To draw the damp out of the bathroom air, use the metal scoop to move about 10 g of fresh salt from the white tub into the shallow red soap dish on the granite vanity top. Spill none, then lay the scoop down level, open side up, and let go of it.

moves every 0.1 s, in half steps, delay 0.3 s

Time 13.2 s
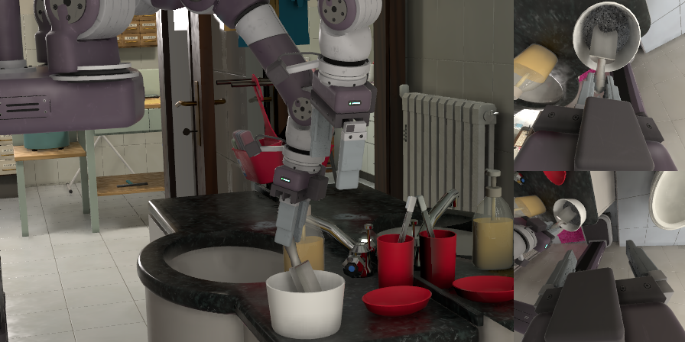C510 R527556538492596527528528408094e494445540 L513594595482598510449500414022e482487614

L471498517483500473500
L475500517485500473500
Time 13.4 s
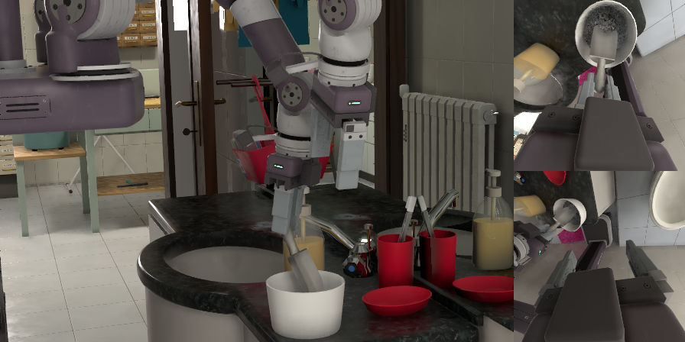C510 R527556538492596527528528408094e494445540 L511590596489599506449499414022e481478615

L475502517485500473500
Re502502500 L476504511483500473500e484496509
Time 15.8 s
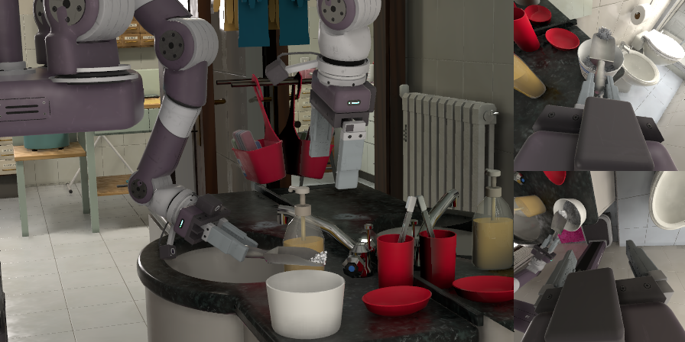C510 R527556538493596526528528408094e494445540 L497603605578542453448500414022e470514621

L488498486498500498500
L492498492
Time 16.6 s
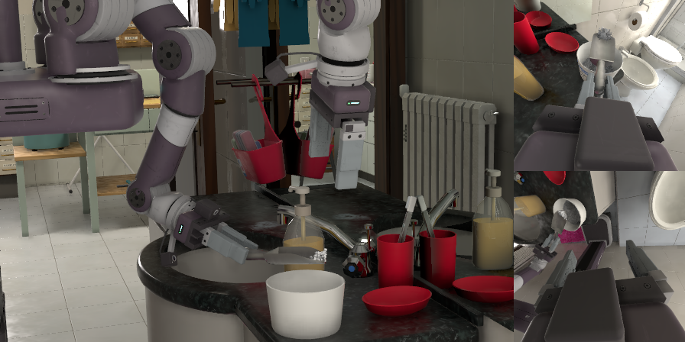C510 R527556538493596527528528408094e494445540 L497603604579538452448500414022e470517622

L528494507498486494500
L546494512498480492500
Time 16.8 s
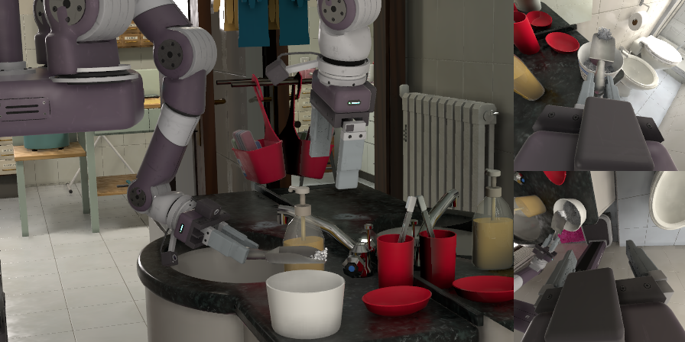C510 R527556539492596526528527408094e494445540 L497603605579538452448499414022e470517622

L560492514496476492500
L568490514496472492500
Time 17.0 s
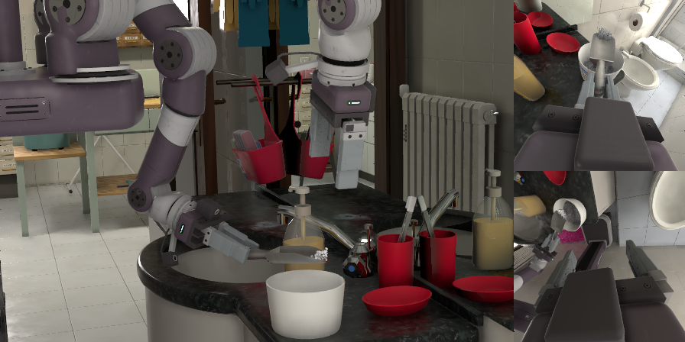C510 R527556538493596526528528408094e494445540 L499603605580537453450499413022e470517621

L570490512498470494500
L566490508500470502500
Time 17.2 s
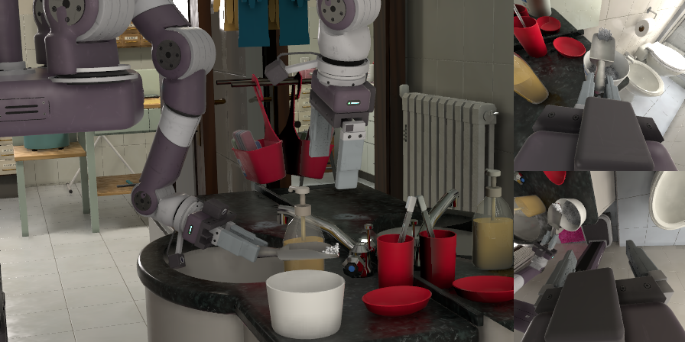C510 R527556538493596527528528408094e494445540 L503603606585534459456500410022e470517620

L558490506502472510500
L554492504504474514500
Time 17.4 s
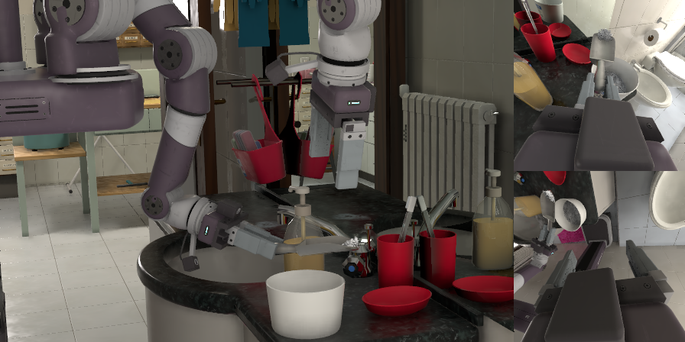C510 R527556538493596526528528408094e494445540 L511602607589532467466500406022e470517619

L552492502501474516500
L536494495491476518500
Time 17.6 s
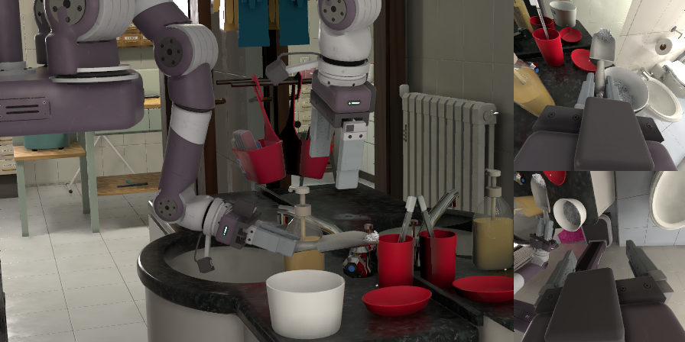C510 R527556539492596526528528408094e494445540 L519601608592532478477499403022e471515617

L518496489481480515500
L507496484476482513500
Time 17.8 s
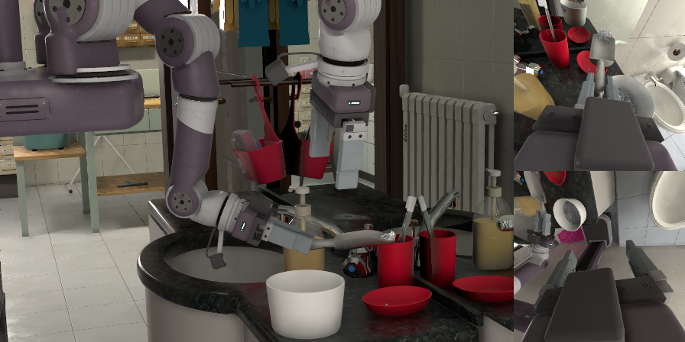C510 R527556538493596527528528408094e494445540 L525601608592537487487499401022e472511615

L501496484472484513500
L501496484470484513500
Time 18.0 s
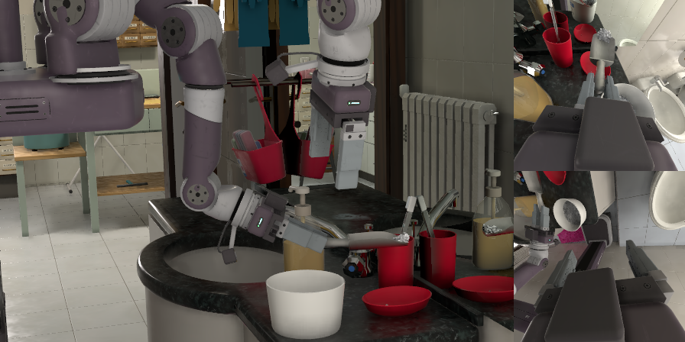C510 R527556538492596526528528408094e494445540 L530600608590544495496496400022e473507614

L500494486470484513500
L500494486470484513500
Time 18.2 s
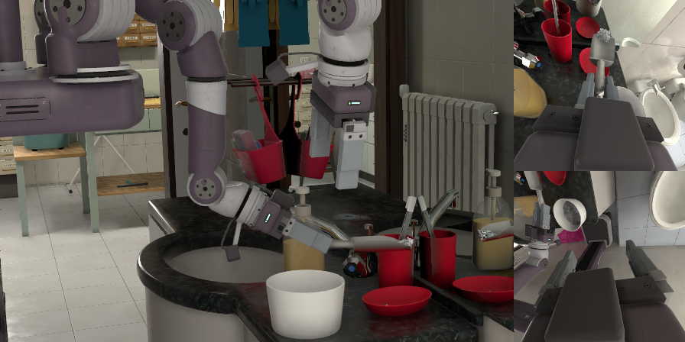C510 R527556538492596526528528408094e494445540 L531600606588548497504487401022e473504612

L502494488468484513500
L504494490468484513500
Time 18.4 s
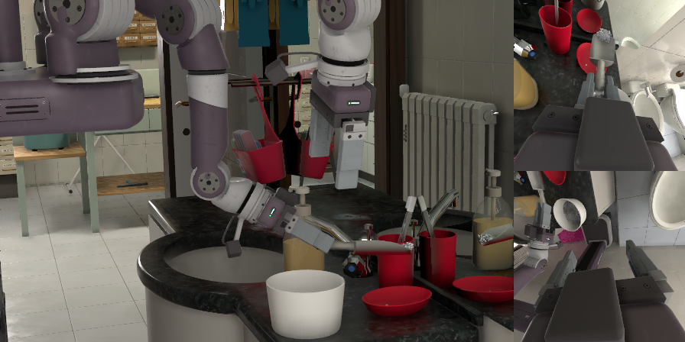C510 R527556538493596527528528408094e494445540 L531600604585552497511476404022e473502612

L504494492470484511500
L504496496470484509500
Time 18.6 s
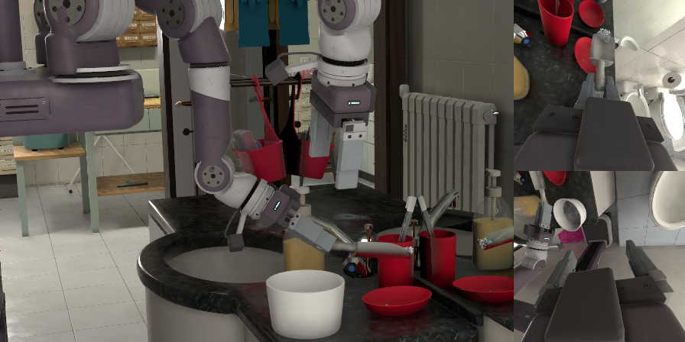C510 R527556538492596527528528408094e494445540 L532600603582557495518466408022e473499612

L504496496468486507500
L504496498466486507500
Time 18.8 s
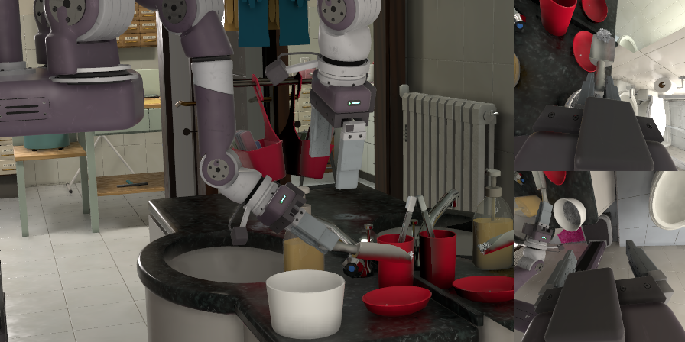C510 R527556538492596527528528408094e494445540 L533599601579560493526455414022e474497613

L504498500466486507500
L504498502466486507500
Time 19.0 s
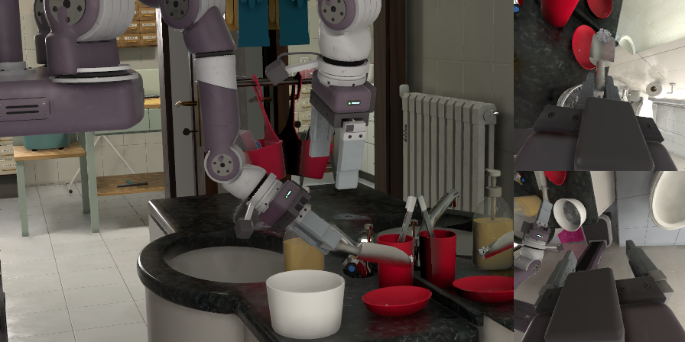C510 R527556538492596527528528408094e494445540 L533599601577563491533447422022e475496614

L504498504466486507500
L504498504466486509500
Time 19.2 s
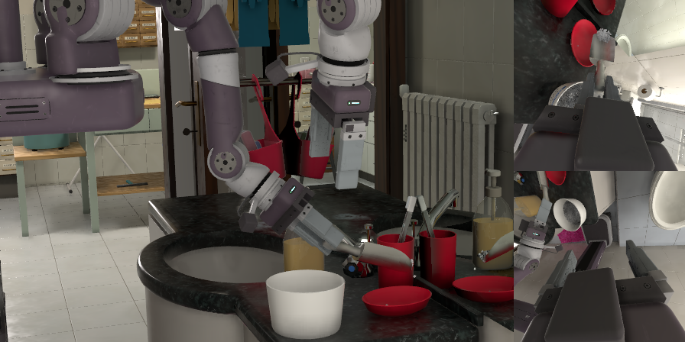C510 R527556538492596527528528408094e494445540 L534599600576563487539439431022e476495616

L504498504468486507500
L504496504468486505500
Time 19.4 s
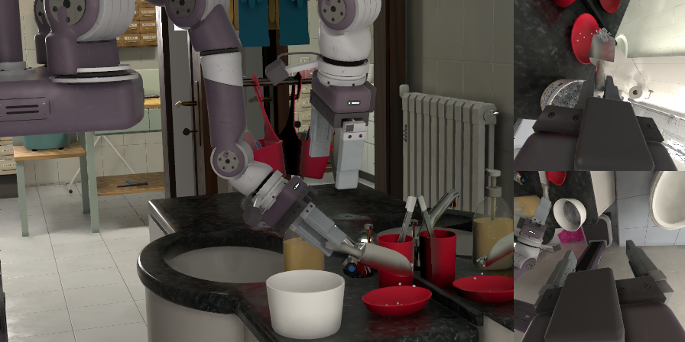C510 R527556538492596527528528408094e494445540 L535599600575564482544432442022e476496618

L504496504468484503500
L504494504466482503500
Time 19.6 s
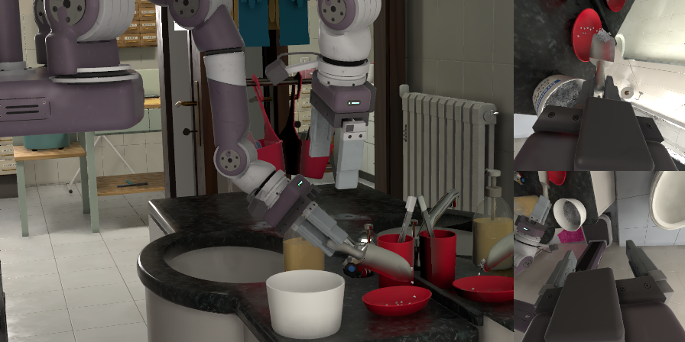C510 R527556538492596527528528408094e494445540 L536599600574564478550427454022e478496621

L504494504466480501500
L504494504468480501500
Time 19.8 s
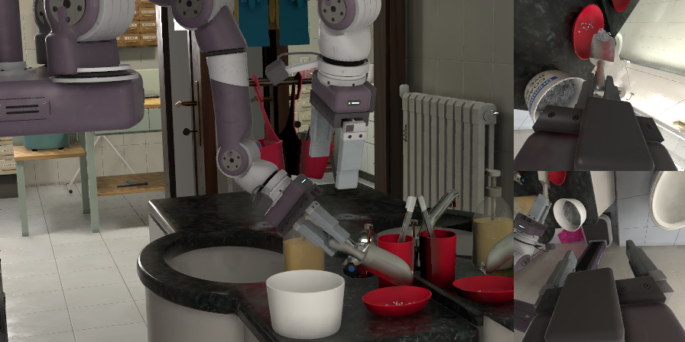C510 R527556538492596527528528408094e494445540 L536599601573563474554423466022e478496623

L502494504468482503500
L502496506468482503500
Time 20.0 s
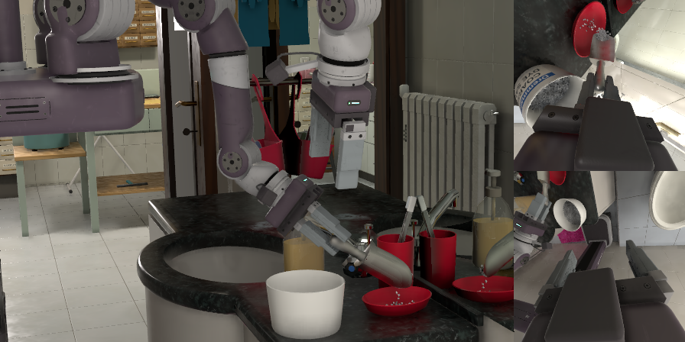C510 R527556538492596527528528408094e494445540 L537599601574560471557420480022e479497625

L504496508468480501500
L504494506470480501500
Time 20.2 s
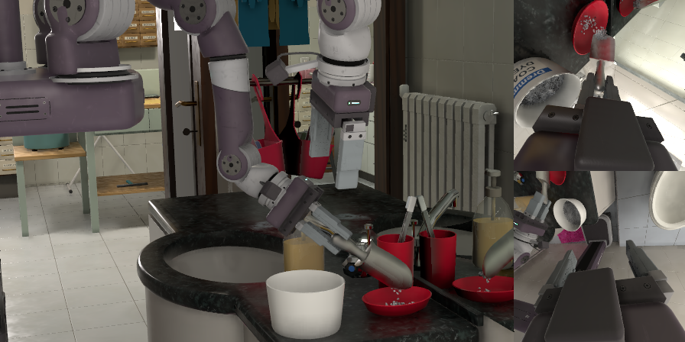C510 R527556538492596527528528408094e494445540 L538598601576557470558419495022e479499625

L504494504470480503500
L504496504470478503500
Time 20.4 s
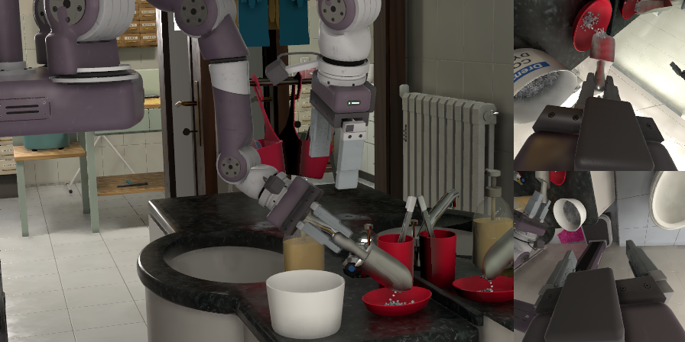C510 R527556538493596527528528408094e494445540 L538598602577554468560420509022e479500626

L504496504472476503500
L504494504472476505500
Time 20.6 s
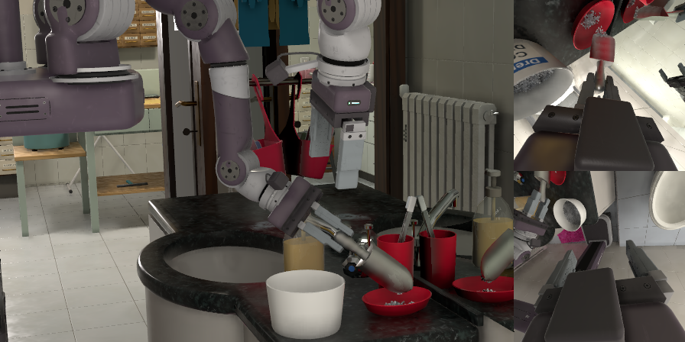C510 R527556538492596526528528408094e494445540 L539598602580551468559423523022e479501627

L506494504474476505500
L506494504474476505500
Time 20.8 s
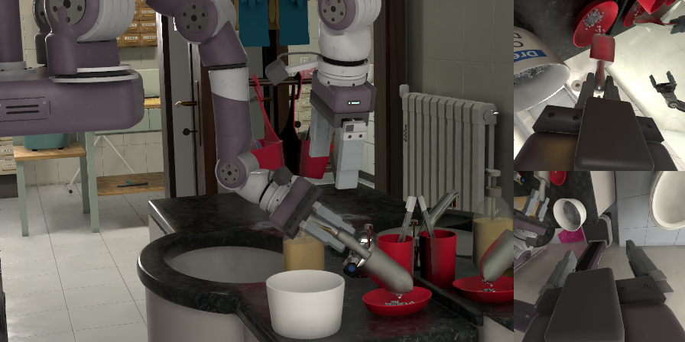C510 R527556538492596526528528408094e494445540 L540598603581549468558427536022e479502627

L504494506472476503500
L504496506474478503500
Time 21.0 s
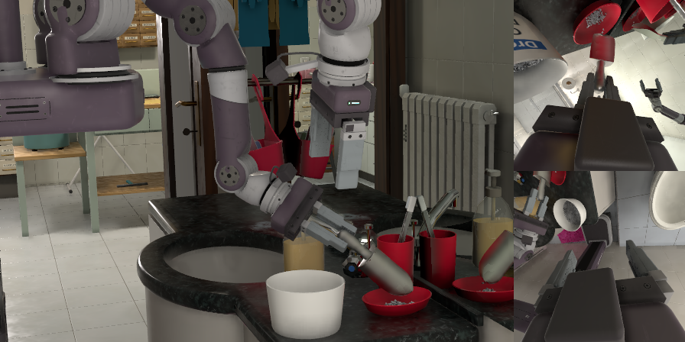C510 R527556538492596527528528408094e494445540 L540597603583547471555433549022e478503626

L504496506480482503500
L502496504486486502500
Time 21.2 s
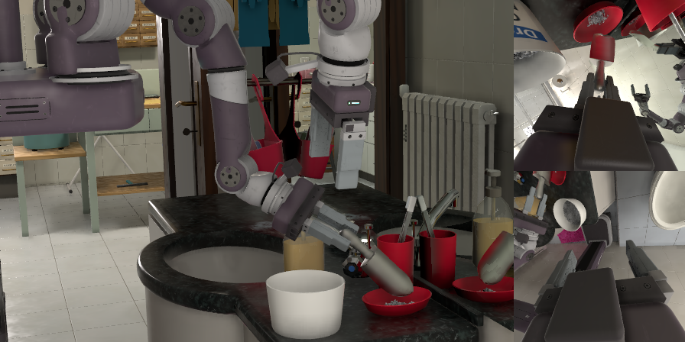C510 R527556538492596526528528408094e494445540 L541597603585546474552440561022e478503625

L500496504490492502500
L498496502494496500500
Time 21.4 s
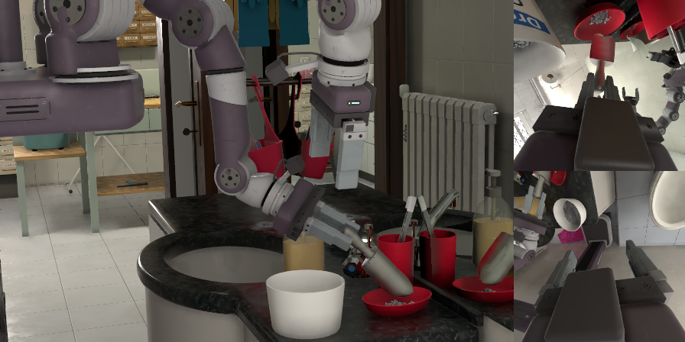C510 R527556538492596526528528408094e494445540 L542597604586545476547448571022e478504624

hold
hold
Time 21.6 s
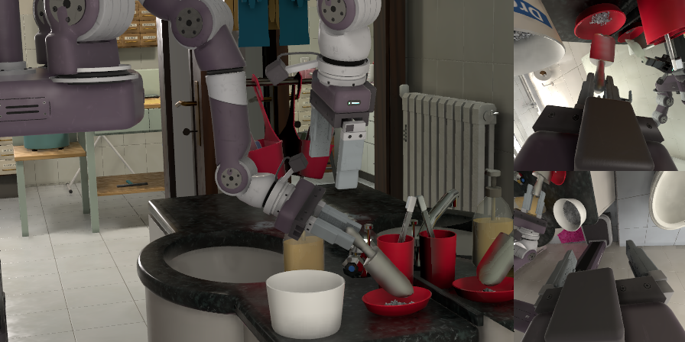C510 R527556538492596526528528408094e494445540 L543597604587545478543452576022e477504624

L498498502500500500500
hold
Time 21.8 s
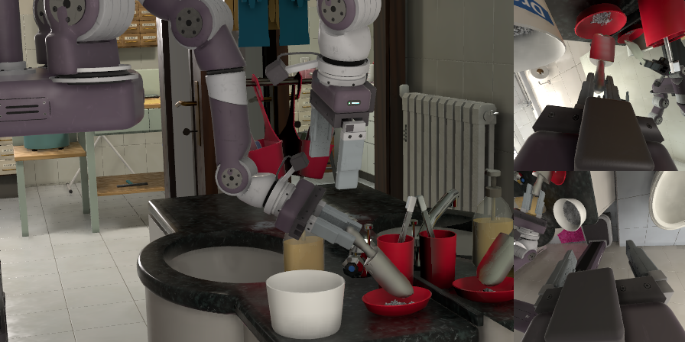C510 R527556538492596527528528408094e494445540 L543597604587545479542455578022e477504624

hold
hold
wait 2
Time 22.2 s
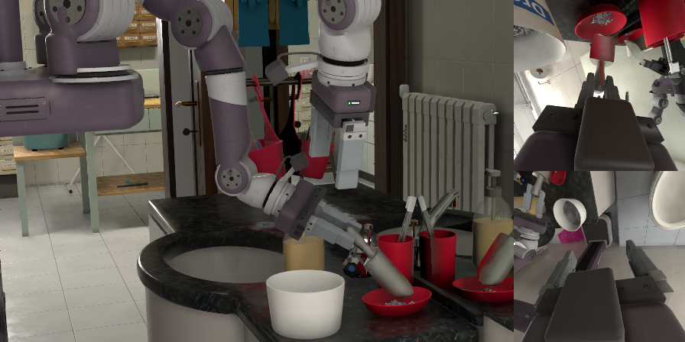C510 R527556538492596527528528408094e494445540 L543597604587545479542455578022e477504624

Le506498496
hold
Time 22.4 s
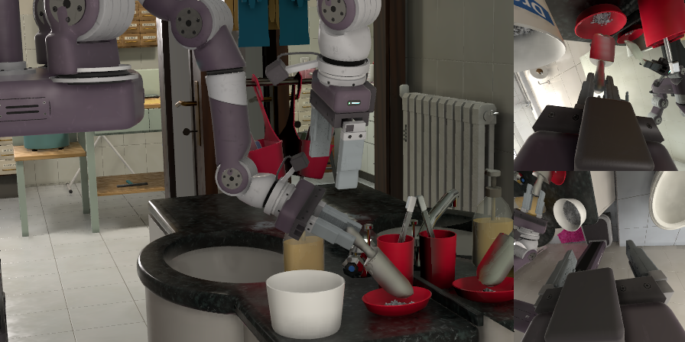C510 R527556538492596527528528408094e494445540 L543597604587545479542455578022e477504624

Le512498494
L498496500502502498500
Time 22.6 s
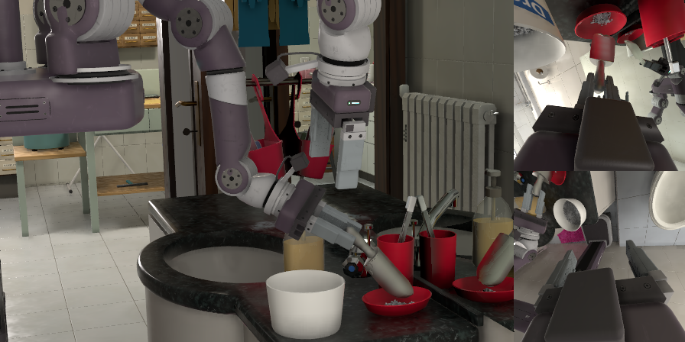C510 R527556538492596527528528408094e494445540 L543597604587545479542455578022e477504624

L494498500506506498500
L494498500512510496500
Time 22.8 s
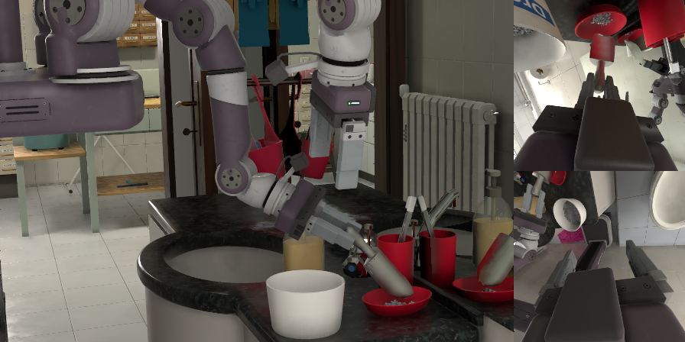C510 R527556538492596526528528408094e494445540 L543597604587545479542455578022e478504623

L492498500516514497500
L492498498520518497500
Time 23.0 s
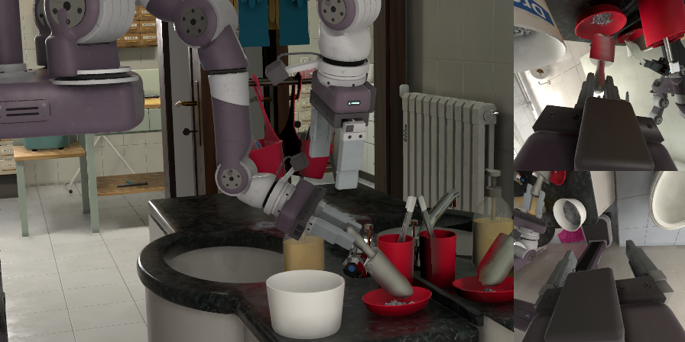C510 R527556538492596526528528408094e494445540 L543597604587545479543454578022e479504623

L492500498522520495500
L492502498522520495500
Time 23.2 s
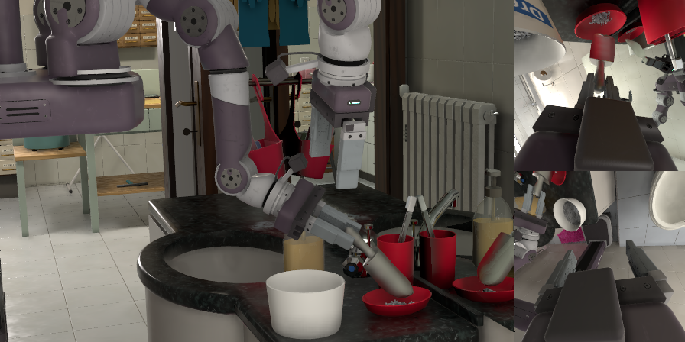C510 R527556538493596526528528408094e494445540 L542597604586545478545450574022e480504623

L490500498522520495500
L490498498524520495500
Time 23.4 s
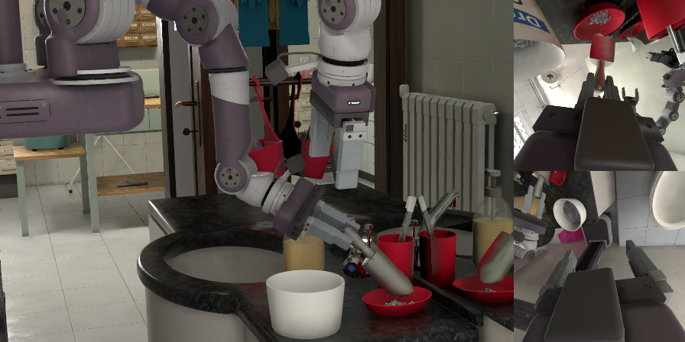C510 R527556538493596527528528408094e494445540 L542597604585546475549444567022e480503624

L492500500522520497500
L492502502522520497500
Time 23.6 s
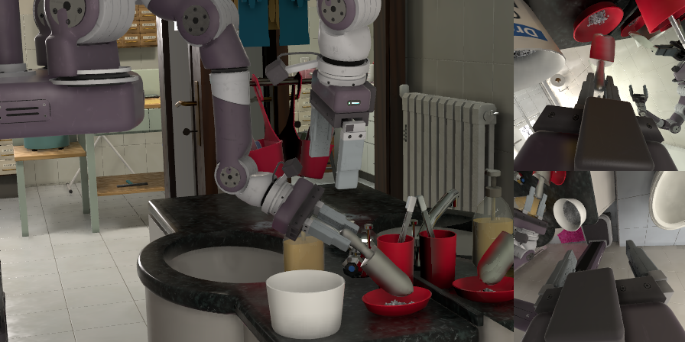C510 R527556538492596527528528408094e494445540 L541597603584546473553438558022e480503624

L492500502524520495500
L492500500524520495500
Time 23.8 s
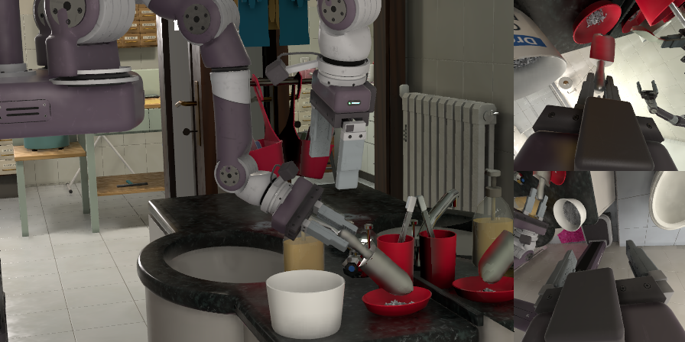C510 R527556538492596527528528408094e494445540 L540597603583547471556432547022e480502625

L492500498524518497500
L492498498526516497500
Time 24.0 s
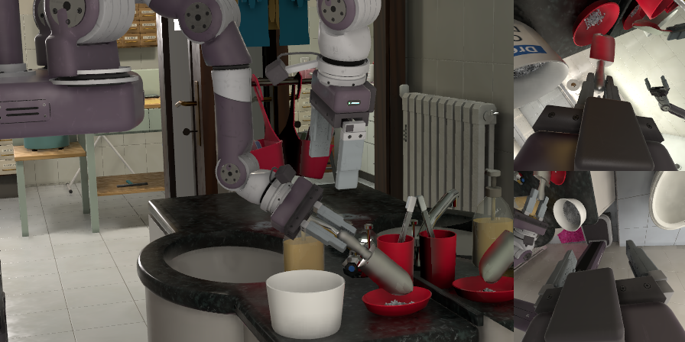C510 R527556538492596527528528408094e494445540 L540598603581549469558428537022e481502626

L492498496526516497500
L492500496526516497500
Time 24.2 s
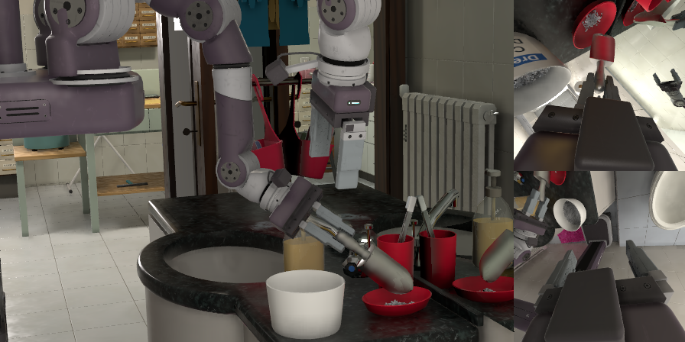C510 R527556538492596526528528408094e494445540 L539598603580551467559423525022e481501626

L494500498526516497500
L494498500526516497500
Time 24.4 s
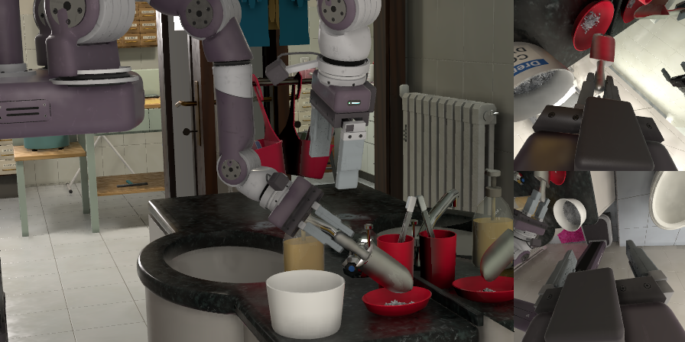C510 R527556538492596526528528408094e494445540 L539598602578554468560421513022e481500626

L492500500526516497500
L492500500526516497500
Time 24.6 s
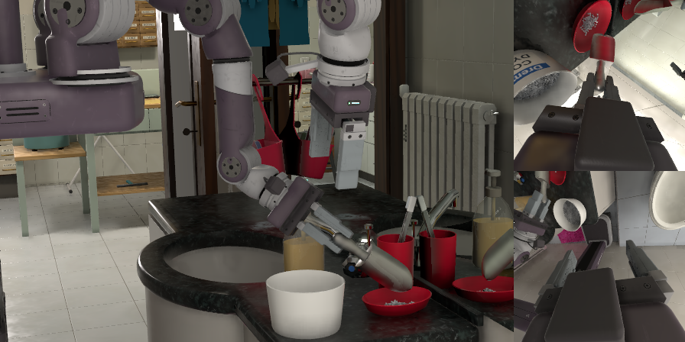C510 R527556538492596527528528408094e494445540 L538599602577556469559420502022e481499625

L492500500526516497500
L492500498526516497500
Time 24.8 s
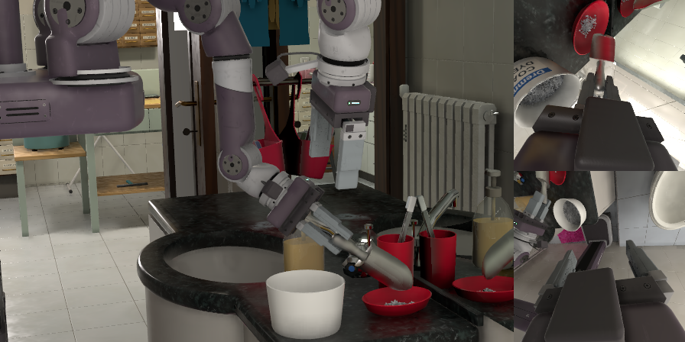C510 R527556538492596527528528408094e494445540 L538599601575558470558419490022e481498625

L492498498528514495500
L492496500528512493500
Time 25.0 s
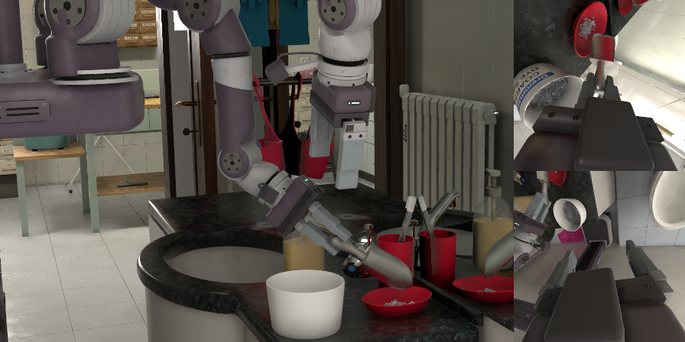C510 R527556538492596526528528408094e494445540 L537599601574561471557421478022e481497624

L492496500526512493500
L492496500528512493500
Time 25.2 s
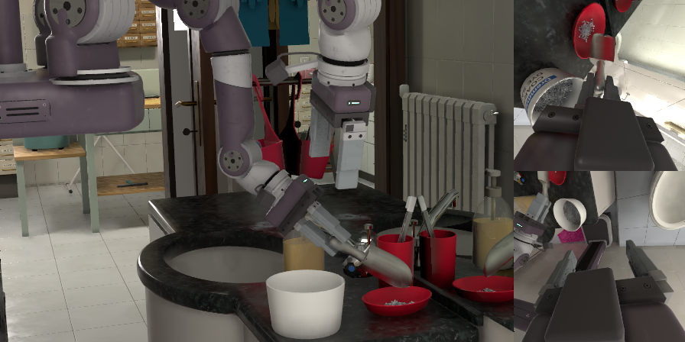C510 R527556538492596526528528408094e494445540 L537599601573563473554423467022e480496623

L492496500528510493500
L492498500528512493500
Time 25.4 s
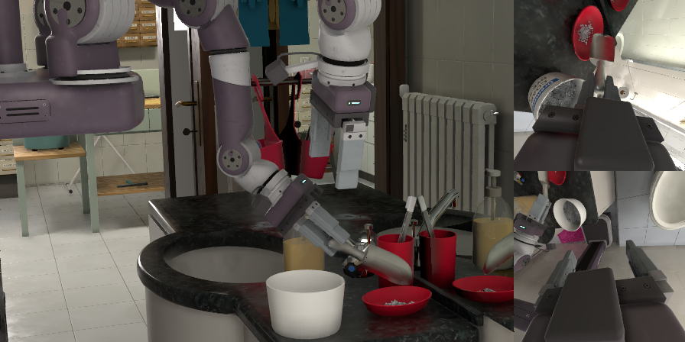C510 R527556538492596526528528408094e494445540 L536599601573564477550426456022e479495621

L492498502528512491500
L492496502526512491500
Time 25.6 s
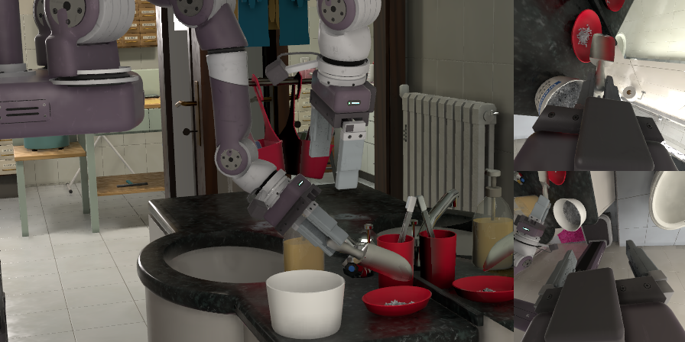C510 R527556538492596526528528408094e494445540 L535599601574564480546430446022e479495619

L492496504526512493500
L486496508526514495500
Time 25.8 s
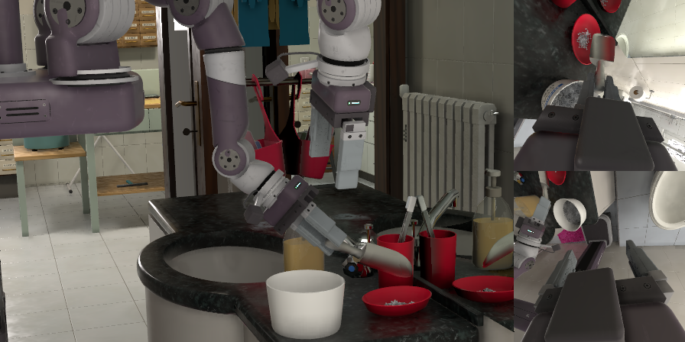C510 R527556538492596526528528408094e494445540 L535599600575565484542436436022e478495617

L478494513526516497500
L467490519524520499500
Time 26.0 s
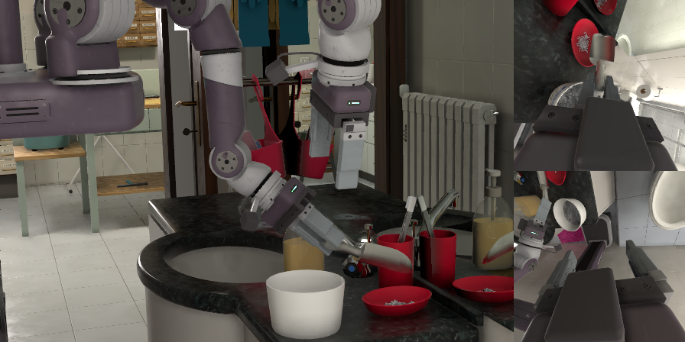C510 R527556538492596526528528408094e494445540 L534599600576564487537441428022e477495615

L459484523520522503500
Re504502498 L455484525518522505500e508470510
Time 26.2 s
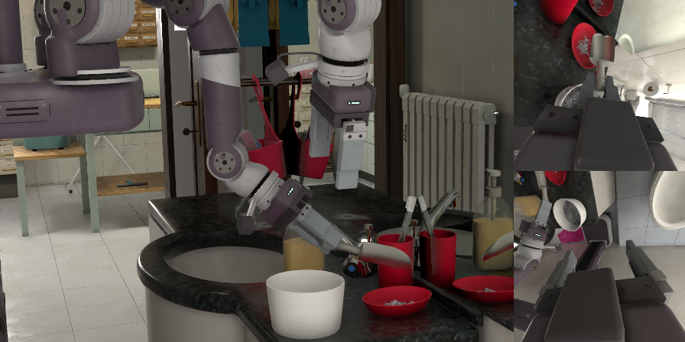C510 R527556538492596527528528408094e494445540 L533599601577563490532448421022e476495614

L455482527518524507500
L457482527518524507500
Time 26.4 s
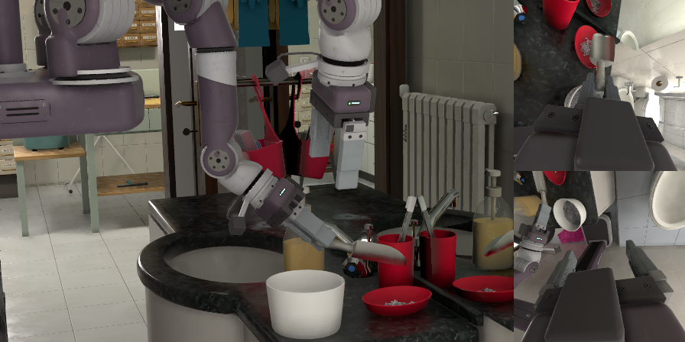C510 R527556538492596527528528408094e494445540 L530598603576564490526456414022e476493614

L457482525518524505500
L457480525518524505500
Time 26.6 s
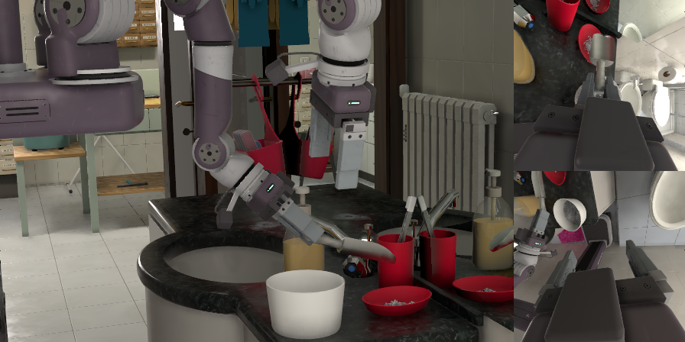C510 R527556538492596527528528408094e494445540 L525596605574566488519463409022e476490615

L459480525518524507500
L461480523518524507500
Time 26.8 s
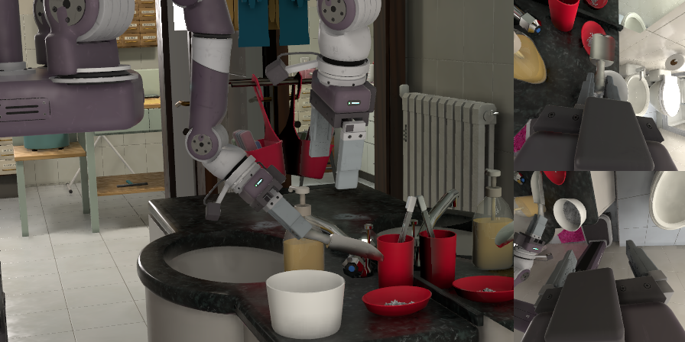C510 R527556538492596527528528408094e494445540 L520595608571569486511470405022e477486617

L461480523518524507500
L461478523518524507500
